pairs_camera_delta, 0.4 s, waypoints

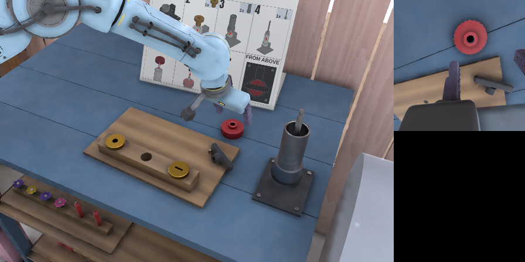R 61 -53 919, 18 52 83, 81 39 -43, 70. Camera 1483, -1 -72 -69

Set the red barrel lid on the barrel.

position x=-8 y=+3 z=+27 rotation rx=+3.2 ry=+8.7 rz=+4.2
